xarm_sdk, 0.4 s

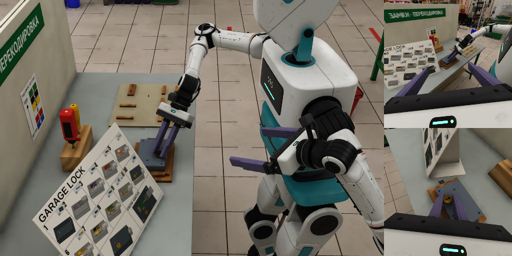R 495 -81 62, 48 45 -75, 68 -73 0, 27. L 274 247 319, 53 -75 -41, -78 -62 13, 128. Base. Camera 573 1113 1043, -13 -80 -59, -99 16 0
right.set_servo_cartesian([494.8, -81.2, 61.6, -179.9, -41.2, 43.1])
right.set_gripper_position(180)
left.set_servo_cartesian([274.1, 247.2, 319.3, 162.8, -64.7, -35.8])
left.set_gripper_position(850)
base.move(0.0, 0.0, 0.0)

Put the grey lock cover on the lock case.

right.set_servo_cartesian([494.9, -81.2, 60.6, -179.8, -41.1, 43.0])
right.set_gripper_position(279)
left.set_servo_cartesian([274.2, 247.2, 319.2, 162.8, -64.7, -35.8])
